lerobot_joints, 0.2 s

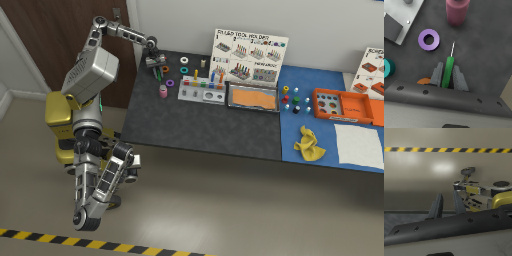R joints 115 95 -75 142 121 -115 -33, 208 -326 182, 0 0 -100, -100 7 0, 25. L joints 107 77 -120 101 -65 61 -79, 424 327 20, 12 -43 -90, -99 2 -14, 25. Torso joints 305. Base. Camera 317 -815 1387, 15 48 -87, 98 -20 6
{"right_j1.pos": 114.6, "right_j2.pos": 95.4, "right_j3.pos": -75.4, "right_j4.pos": 141.5, "right_j5.pos": 121.3, "right_j6.pos": -115.0, "right_j7.pos": -33.2, "right_grip.pos": 22, "left_j1.pos": 107.5, "left_j2.pos": 76.7, "left_j3.pos": -120.3, "left_j4.pos": 100.9, "left_j5.pos": -65.0, "left_j6.pos": 61.2, "left_j7.pos": -78.8, "left_grip.pos": 23, "t1.pos": 305.0, "forward.pos": 0.0, "left.pos": 0.0, "turn_left.pos": 0.0}

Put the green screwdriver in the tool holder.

{"right_j1.pos": 114.6, "right_j2.pos": 95.4, "right_j3.pos": -75.4, "right_j4.pos": 141.5, "right_j5.pos": 121.3, "right_j6.pos": -115.0, "right_j7.pos": -33.2, "right_grip.pos": 22, "left_j1.pos": 107.2, "left_j2.pos": 76.6, "left_j3.pos": -120.4, "left_j4.pos": 100.9, "left_j5.pos": -65.1, "left_j6.pos": 60.9, "left_j7.pos": -78.9, "left_grip.pos": 23, "t1.pos": 305.0, "forward.pos": -0.1, "left.pos": 0.0, "turn_left.pos": 0.0}
